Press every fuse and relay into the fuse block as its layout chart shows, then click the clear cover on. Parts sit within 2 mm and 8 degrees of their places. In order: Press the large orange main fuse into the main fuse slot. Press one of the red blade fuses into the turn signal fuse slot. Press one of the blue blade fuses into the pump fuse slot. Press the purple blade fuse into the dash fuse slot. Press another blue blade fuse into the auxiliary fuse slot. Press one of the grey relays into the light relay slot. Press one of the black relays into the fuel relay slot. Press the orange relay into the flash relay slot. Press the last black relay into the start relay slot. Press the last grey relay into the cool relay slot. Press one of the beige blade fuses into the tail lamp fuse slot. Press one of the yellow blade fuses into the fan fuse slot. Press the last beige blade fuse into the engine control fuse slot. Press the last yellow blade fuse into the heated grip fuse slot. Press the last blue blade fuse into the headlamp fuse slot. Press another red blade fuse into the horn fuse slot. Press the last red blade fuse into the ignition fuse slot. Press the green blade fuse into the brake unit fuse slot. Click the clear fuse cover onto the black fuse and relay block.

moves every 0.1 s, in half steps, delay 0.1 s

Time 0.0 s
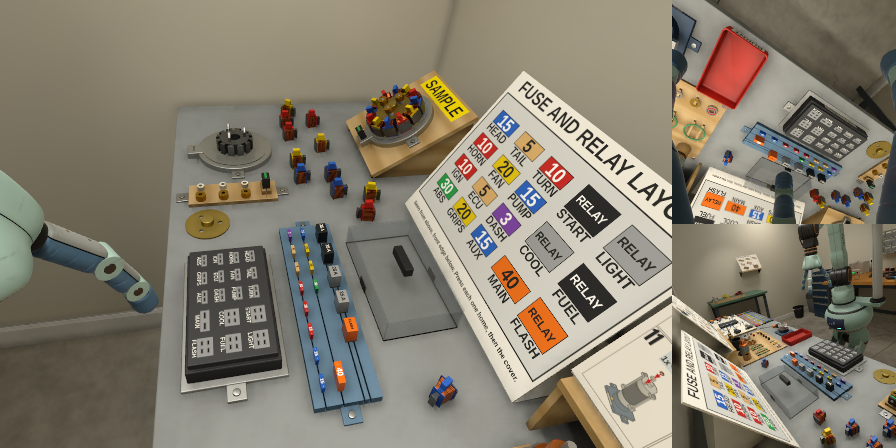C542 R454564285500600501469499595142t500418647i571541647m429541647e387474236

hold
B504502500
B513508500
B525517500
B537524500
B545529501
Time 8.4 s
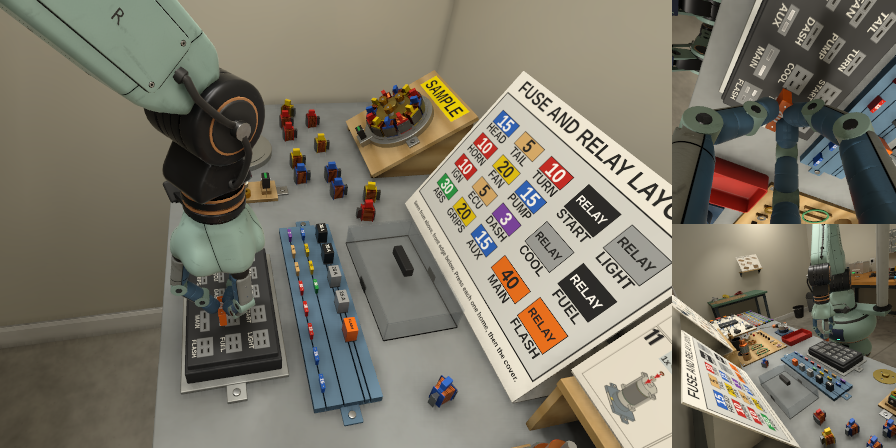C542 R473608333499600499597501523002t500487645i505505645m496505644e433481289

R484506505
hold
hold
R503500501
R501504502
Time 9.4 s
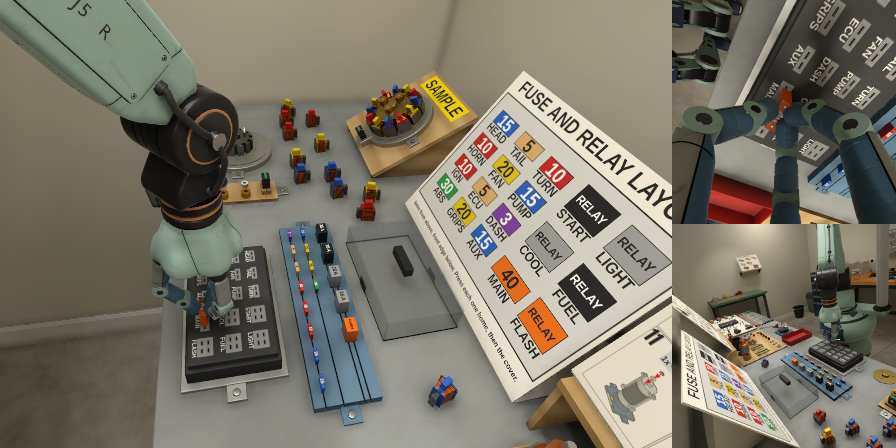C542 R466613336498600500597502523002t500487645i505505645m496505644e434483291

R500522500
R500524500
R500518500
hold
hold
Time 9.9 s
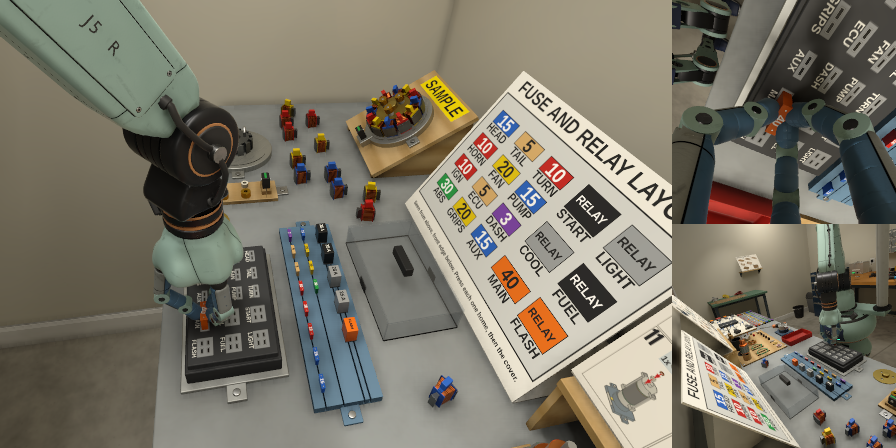C542 R466616336498600500597502522001t500488644i505505644m496505644e436484293

R500508500t500519489i477485481m522485482
R500500500t500501500i499500500m501500500
R502498499t500498500i502501500m499501500
R502494499t500497500i503502500m497502500
R500480500t500493500i508504500m492504500
R500468500t500491500i509503500m490503500
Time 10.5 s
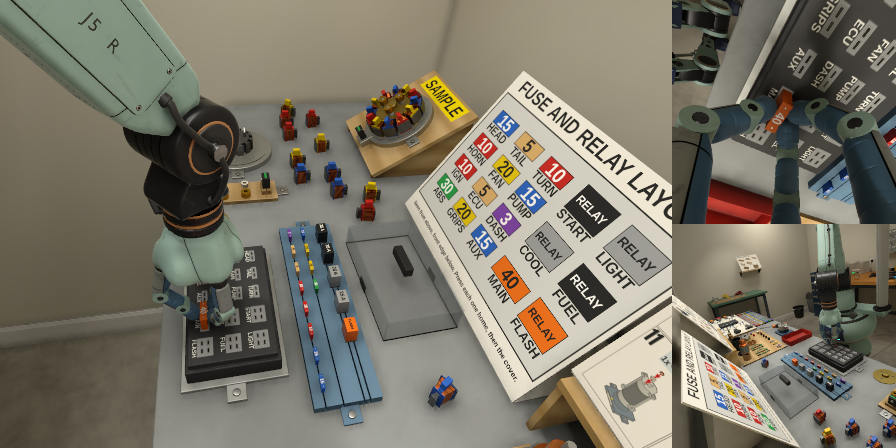C542 R466615335498600500597502523008t500484646i508507646m494507645e435483293

R500476500t500493501i508503501m491503501
Rt500499501i506501501m494501502
hold
Rm498500501
R502500499t500505500i498498500m502498500
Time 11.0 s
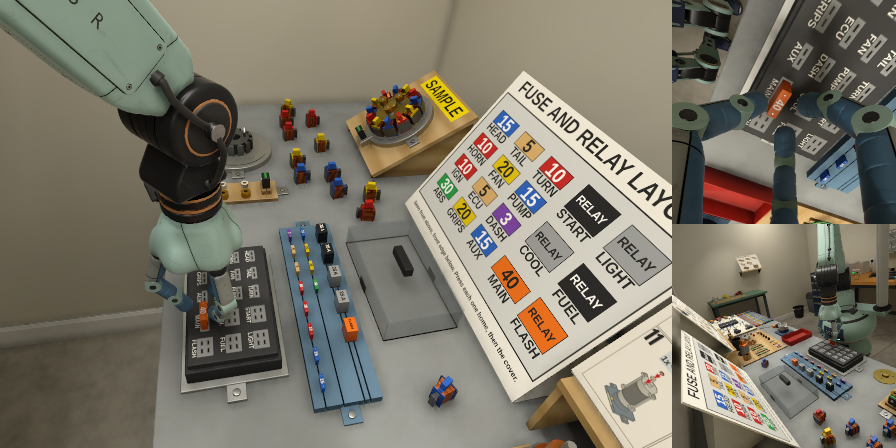C542 R466610336498600500597502523025t500478646i517510646m483511647e433482290

R517496501t500504498i495497498m506496497
R536494501499500503500t500516492i479488488m522487487
R560500503t500506497i492496496m508495496
R579506503500500504500t500516493i482490488m518490488
R586514503500500504500t500493504i506504505m494504505
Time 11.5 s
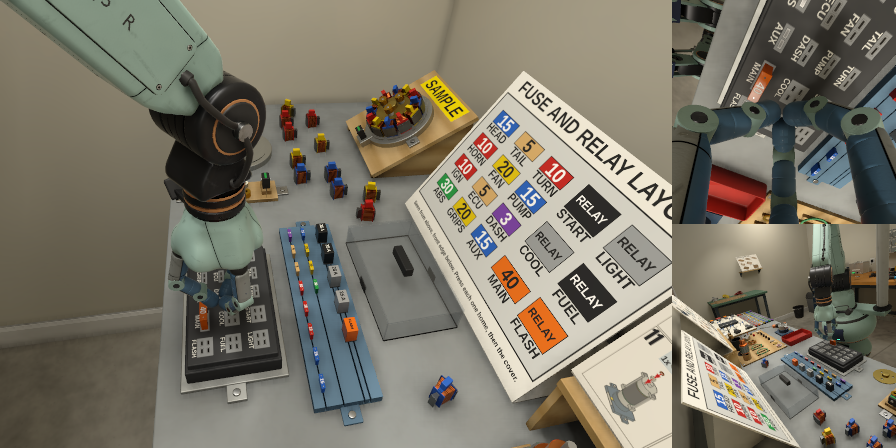C542 R471610336497600500597503523002t500488642i507504641m494503641e436483291

R584518502499500503500t500503499i493497497m506497497
R577520502498500501500t500492504i508506505m491506505
R569520502499500503500i507505504m492505504
R553522502
R536520501
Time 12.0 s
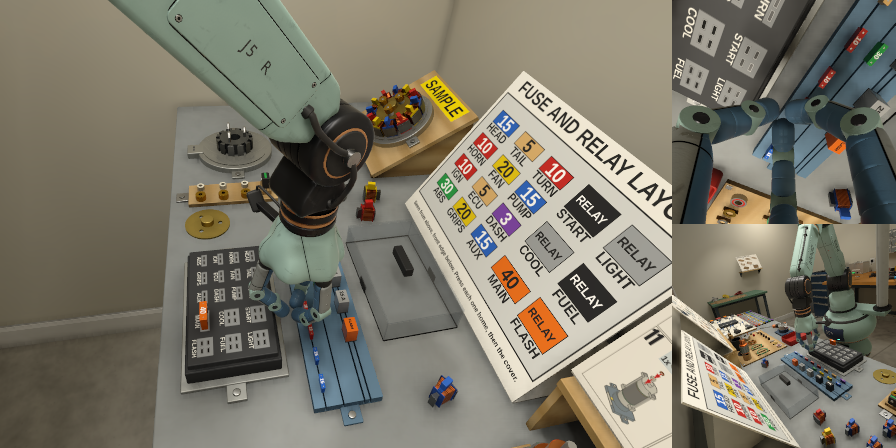C542 R493614337494600499597507523005t500487644i509505643m492504643e450492297

R519512500
hold
hold
hold
R500518500
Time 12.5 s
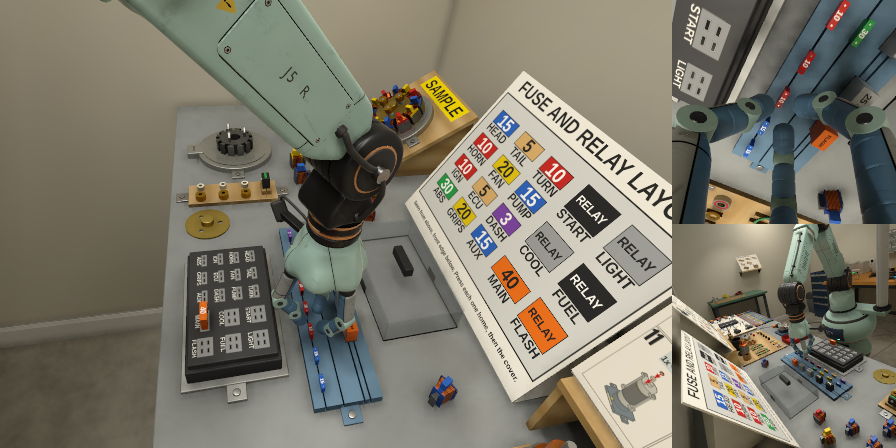C542 R500617337493600499597507523018t500483646i515508647m485508646e454496298

R500534500
R500534500
R500522500
R499510498
hold
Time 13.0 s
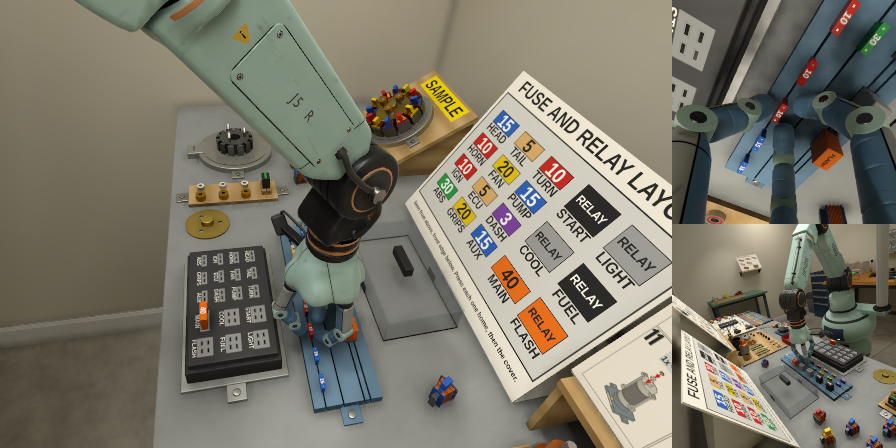C542 R500624337493600499597507523018t500483646i515508647m485508646e456498300

R500500500
hold
Rt500504500i496497500m504498500
hold
Rt500504500i495497500m504498500
Rt500504500i495497500m504498500
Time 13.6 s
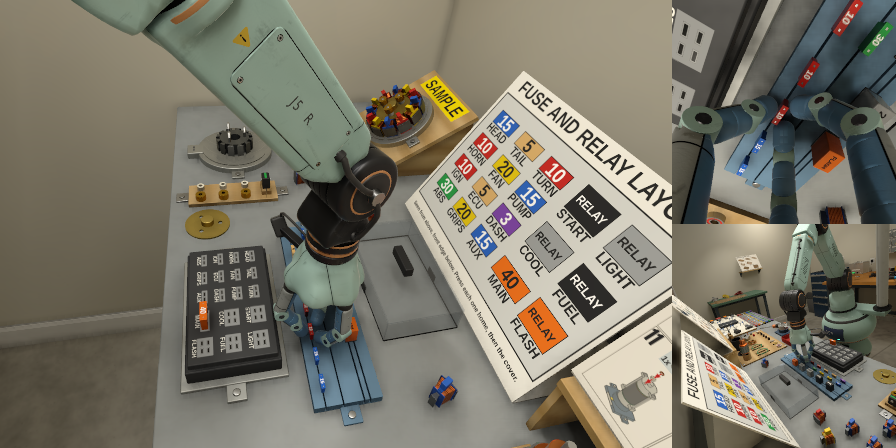C542 R500624337493600499597507523011t500486646i512506647m488507647e457499300

Rt500505500i495497500m504498500
Rt500501500i498499499m501500500
Rt500515491i481489486m518489487
Rt500528479i466480467m533480468
R500498500t500537469i461476453m539476454
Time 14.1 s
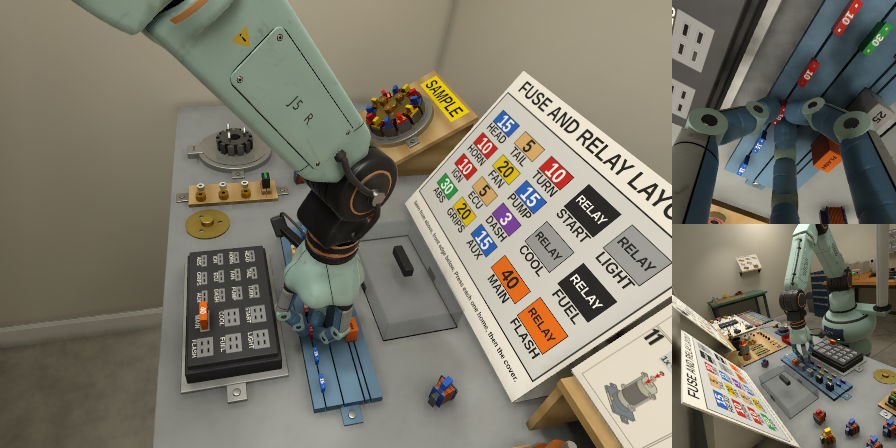C542 R500624337493600499597507523004t500488647i507505646m492506646e457498300

R500482500t500535471
R497466502m537477457
R473458517
R446460531
R431468540
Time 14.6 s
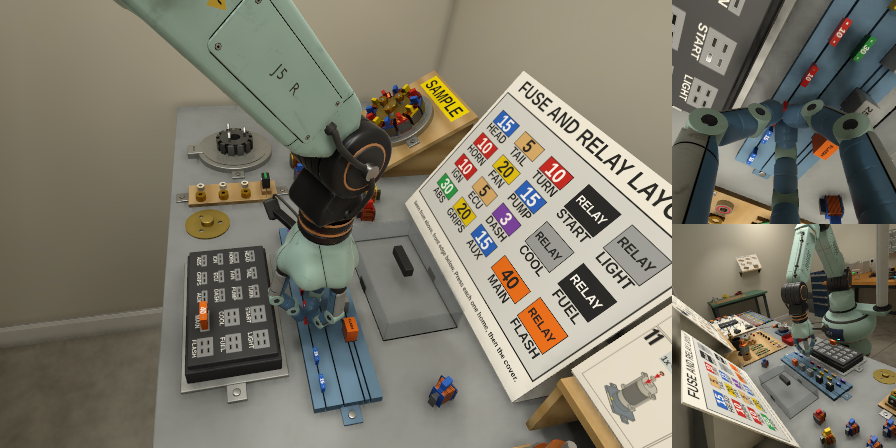C542 R496617339493600499597507523000t500491645i504505644m495505644e453495299

R427480542
R442494536
R457504526500500500500
R478506514
hold
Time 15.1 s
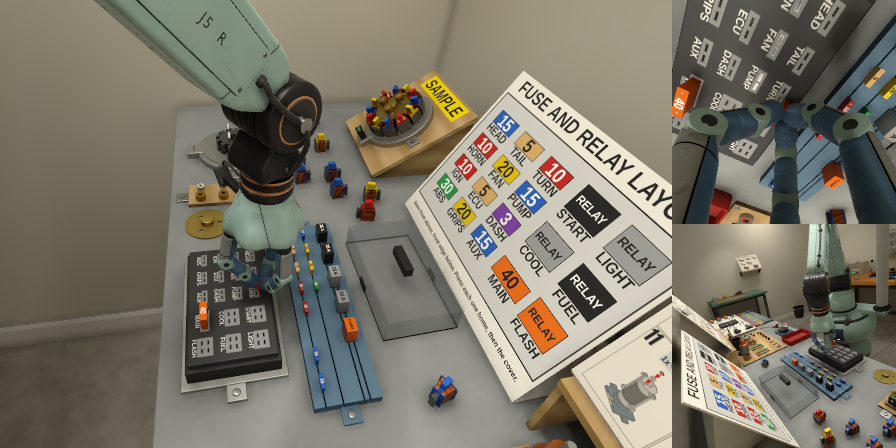C542 R481614348494600499597506523000t500491645i504505644m495505644e444491301

hold
hold
R501506502
R499512503
R499516503
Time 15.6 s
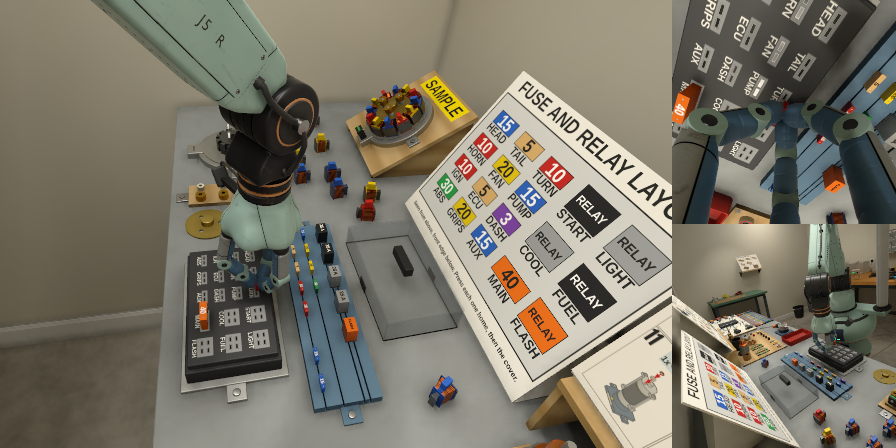C542 R481615348493600499597507523000t500491645i504505644m495505644e444491301

R500516500
R500518500t500533473
R500522500i463477456
R500524500
R500524500
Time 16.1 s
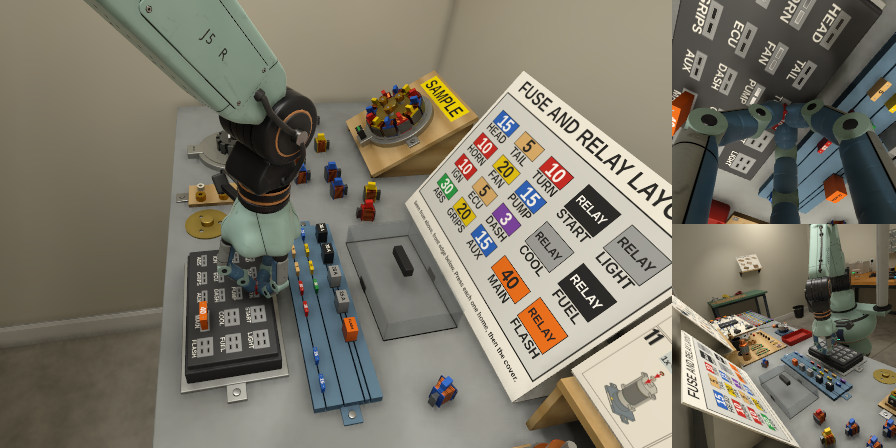C542 R480618349494600499597506523000t500492644i504505644m495505643e446492303

R502522499
hold
hold
R502514499t500518489i478486482m522486483
R502506499t500501500i499500500m501500500
R500504500t500498500i501501500m499501500
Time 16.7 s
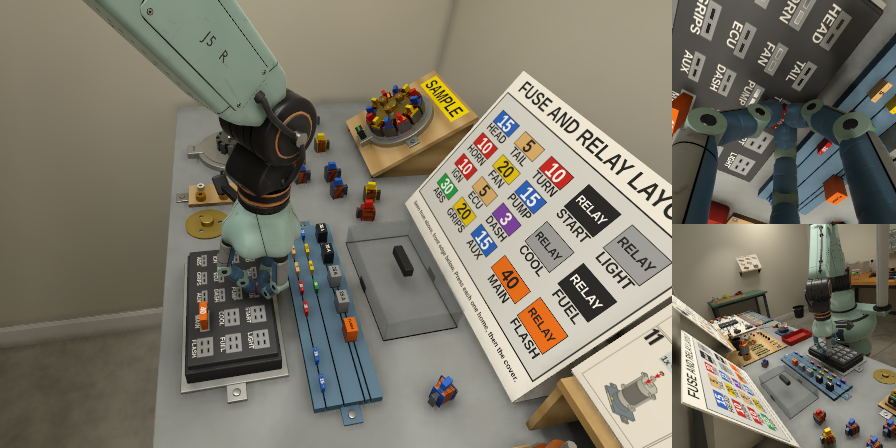C542 R480618349494600499597506523000t500490644i504504644m495504644e446493303

R499504498t500497500i503502500m497502500
Rt500498499
R500502500m498501500
R500500500
R500498500i502501501
R500488500
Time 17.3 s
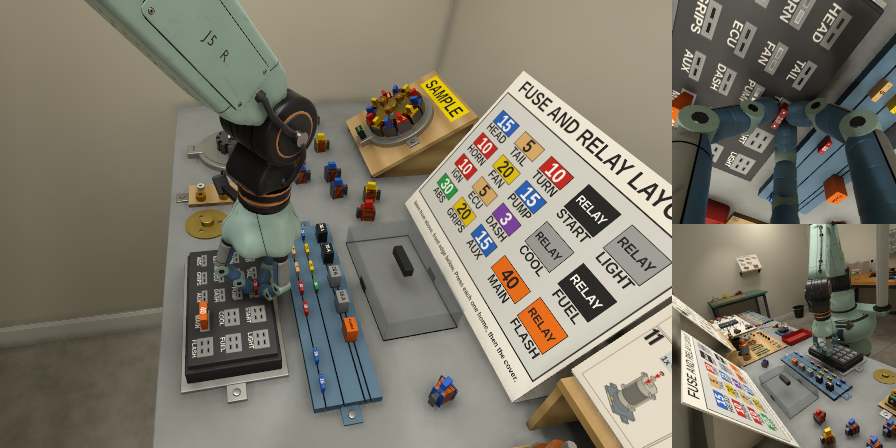C542 R480618349493600499597507523006t500486644i507506644m492507644e446492303

R500476500
R500474500
R500478500i503501501m498501501
R500488500t500498501i505502501m496502501
R500496500t500497502i506502502m495502502
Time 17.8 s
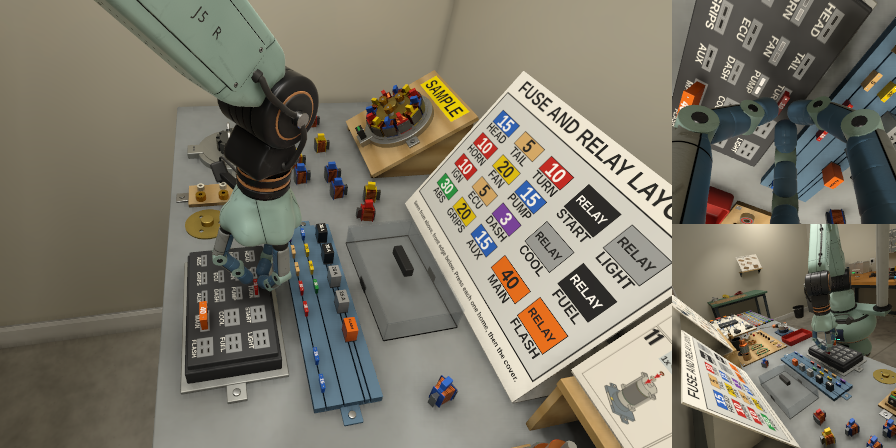C542 R480612349494600499597506523009t500486644i509507645m491507644e443490300

Rt500497502m495501502
Rt500497501
Rt500504501i497498501m502498501
R500502500
R500504500i496497500m504498500
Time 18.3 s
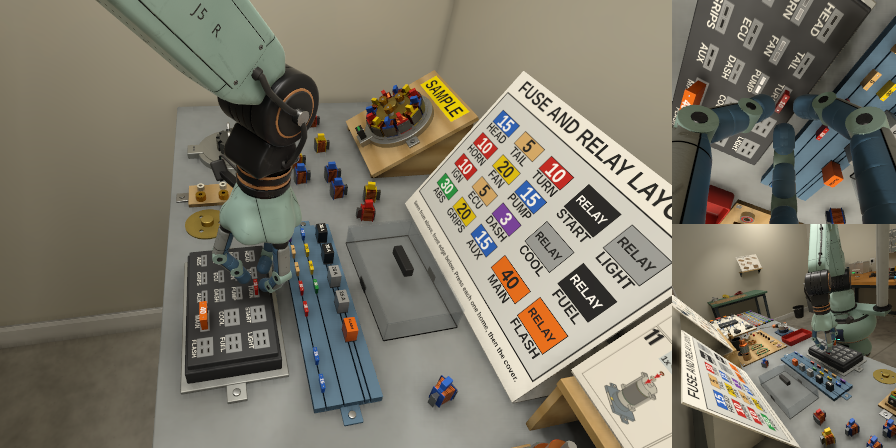C542 R480612349493600499597507523015t500485647i513508647m487508647e443490300

Rt500506500i495496500m504497500
R500504500t500506500i495497500m504497500
Rt500506500i495497500m504498500
R500502500t500505500i495497500m505498500
R500502500i496497499m505498500
